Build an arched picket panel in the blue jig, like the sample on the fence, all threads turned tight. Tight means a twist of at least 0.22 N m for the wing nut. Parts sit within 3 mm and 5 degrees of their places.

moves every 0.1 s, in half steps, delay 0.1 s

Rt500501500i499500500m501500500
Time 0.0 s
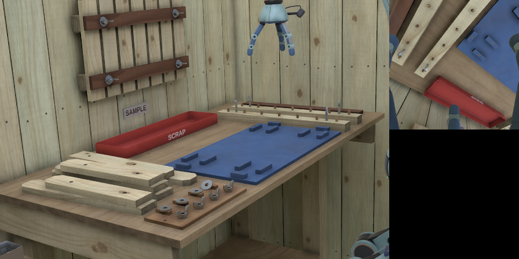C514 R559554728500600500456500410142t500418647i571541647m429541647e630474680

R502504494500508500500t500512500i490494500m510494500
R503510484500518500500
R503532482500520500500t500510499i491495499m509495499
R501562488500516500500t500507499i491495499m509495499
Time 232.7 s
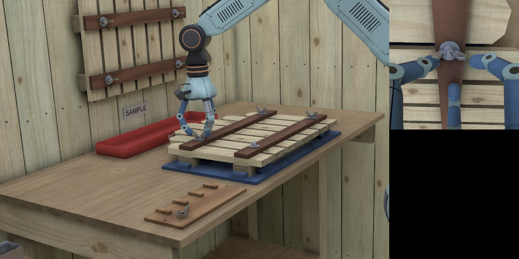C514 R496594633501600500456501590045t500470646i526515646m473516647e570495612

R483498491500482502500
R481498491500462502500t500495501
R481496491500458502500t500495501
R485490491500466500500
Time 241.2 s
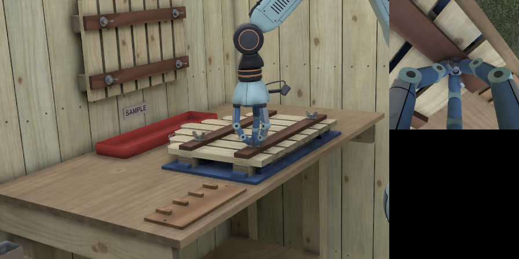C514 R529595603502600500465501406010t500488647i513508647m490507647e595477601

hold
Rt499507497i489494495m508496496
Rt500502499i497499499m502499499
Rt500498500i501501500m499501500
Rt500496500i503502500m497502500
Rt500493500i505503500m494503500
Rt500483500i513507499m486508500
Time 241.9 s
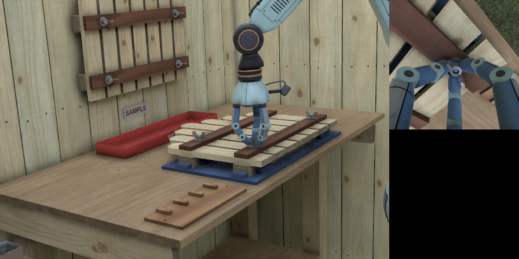C514 R529595603502600500465501406018t500484647i516510648m487509647e594478601

Ri509505499m488506500
Rt500492500i505502499m492504500
hold
Rt500501500
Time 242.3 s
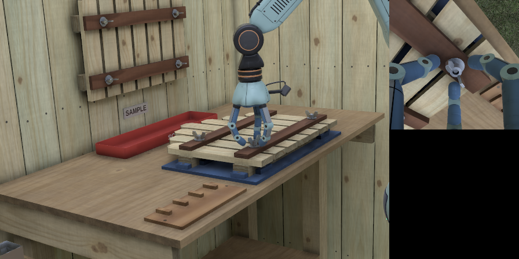C514 R529595603502600500465501406041t500471647i525514647m475515647e594478601

R500498498t500498500i502501500m498501500
R497492488500502502500
R500488478500500504500m498501500
R514492467
R519498458
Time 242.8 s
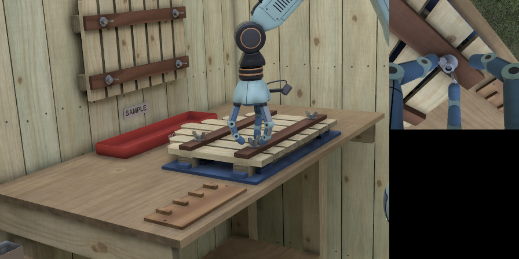C514 R530593599500600500465500406046t500468647i526515647m473516647e597476600

R503500454
R481500457t500502499
R460502475t500504499
R452502500t500505498
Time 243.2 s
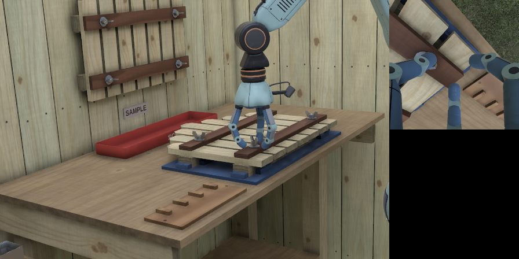C514 R527593591500600501465501406048t500466647i527515647m473516647e594477598

R460500527t500506498
R477500544
R506502548
R529502538t500497501
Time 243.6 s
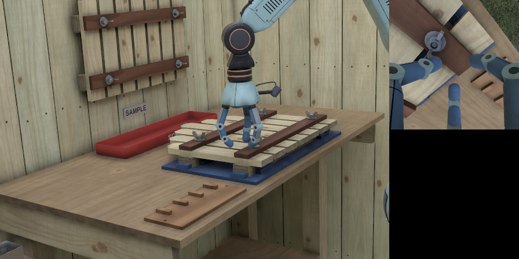C514 R522593598500600500465500406042t500474645i527515647m473516647e591479600

R545500515t500495502
R545500491500500500500t500494502
R532500468t500494502
R513500453
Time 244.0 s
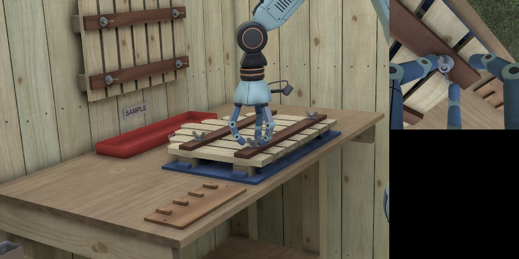C514 R531593597499600500465500406047t500467647i527515647m473516647e597476600

R485502455
R464502469
R452502496t500504499
R453500522t500506499
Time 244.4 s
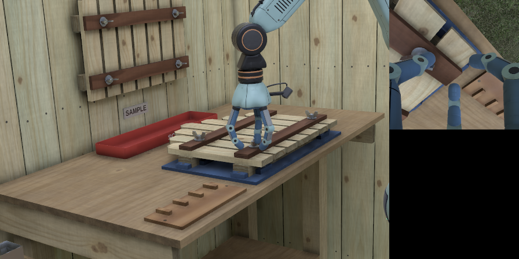C514 R525594591501600500464501407048t500465647i527515647m473516647e592478598

R471500542t500505499
R498502550t500502500
R525500540t500499500
R544500521t500497501
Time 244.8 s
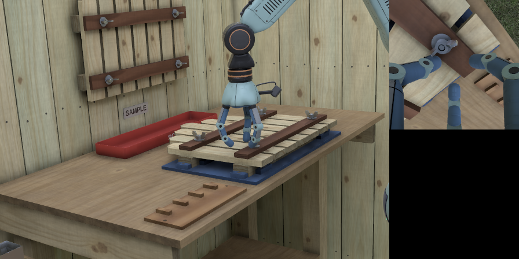C514 R524594600500600500464500407043t500473646i527515647m473516647e592478600

R548500494t500496501
R538500471t500495501
R517500455
R490502453t500499500
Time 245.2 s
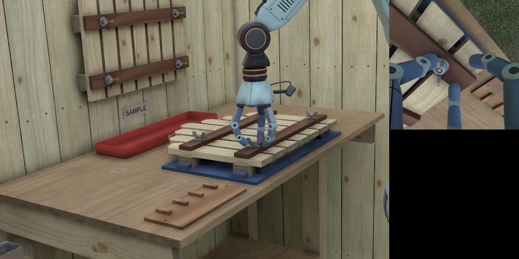C514 R531594595500600500465500406048t500466647i527515647m473516647e598476599

R465502466
R453502489t500504499
R455502517t500505499
R467500539t500506499
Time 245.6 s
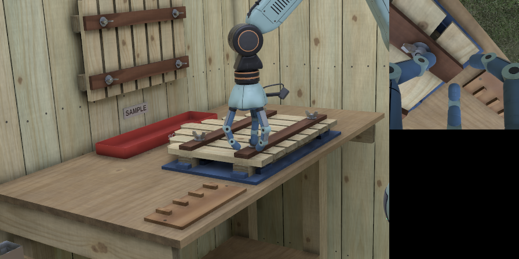C514 R523594592500600500464500407046t500468647i527515647m473516647e591479598

R492500549
R519500545
R540500525t500497501
R548500500t500496501
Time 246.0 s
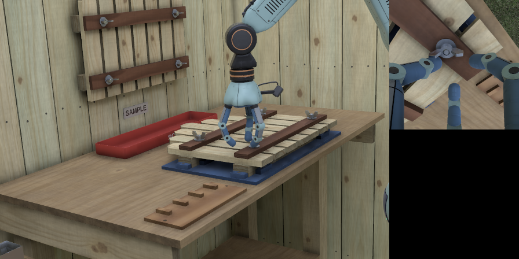C514 R526594600500600500465500406043t500473646i527515647m473516647e594478600

R538500475t500495501
R523502458
R494502452
R471500460
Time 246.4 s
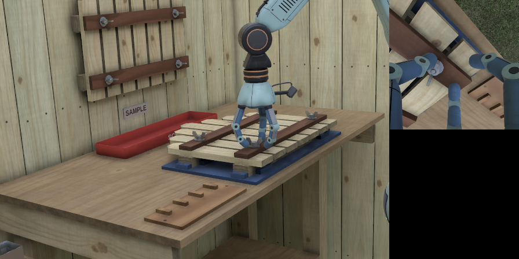C514 R530594593500600500465500406048t500465647i527515647m473516647e596477599

R455500485t500503499
R453502512t500505499
R464502535t500505499
R485502545t500503500
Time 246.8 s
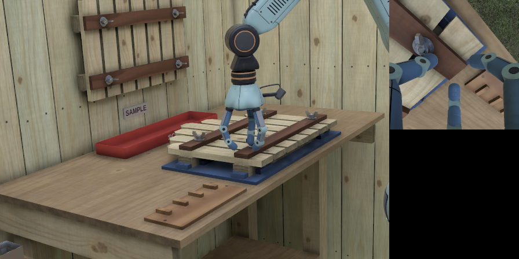C514 R522594594500600500464500407044t500471646i527515647m473516647e590479599

R517500541
R532500528
R523500514t500496501
Rt500495501
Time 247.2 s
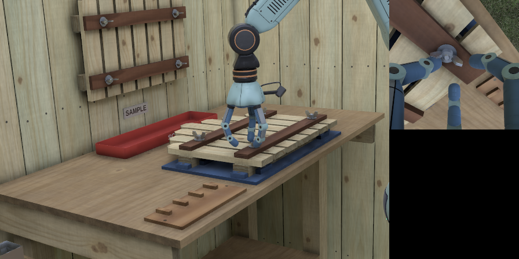C514 R526594600500600500465500406044t500472646i527515647m473516647e593478600

hold
hold
R498500502500528500500t500497501
R496500506500554500500
